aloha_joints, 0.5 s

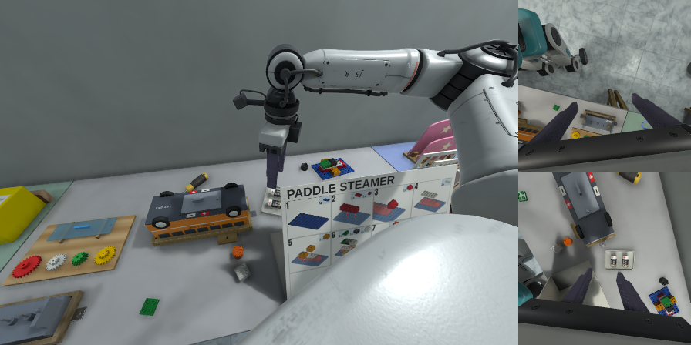R joints 113 60 -104 114 -77 91 17, 406 -273 195, 0 -1 -100, 59 -81 1, 58. L joints 38 121 -17 121 -56 97 -162, 254 432 305, 0 0 -100, 0 100 0, 128. Torso joints 356. Base. Head -33 43. Camera 139 -45 530, 61 -40 -68, -55 -84 0
[0.671, 2.116, -0.302, 2.116, -0.981, 1.698, -2.822, 1.00, 1.975, 1.045, -1.813, 1.996, -1.350, 1.594, 0.294, 0.45, 0.356, 0.000, 0.000, 0.000, -0.579, 0.751]

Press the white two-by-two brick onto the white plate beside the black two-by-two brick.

[0.674, 2.116, -0.307, 2.118, -0.983, 1.696, -2.823, 1.00, 2.045, 0.810, -1.766, 2.163, -1.211, 1.521, 0.898, 0.45, 0.357, 0.000, 0.000, 0.000, -0.577, 0.751]
